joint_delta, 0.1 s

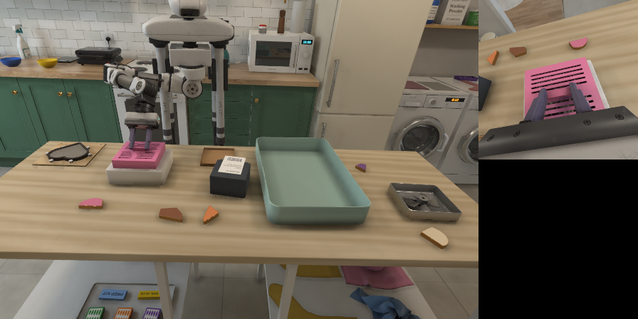R joints 90 100 -82 125 -112 61 -126, 745 -197 108, 70 -12 -70, -16 -99 1, 43. Torso joints 553. Base. Camera 1665 -6 567, -85 16 -50, 16 99 3

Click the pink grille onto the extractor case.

R498502503498503501499517 B500500500
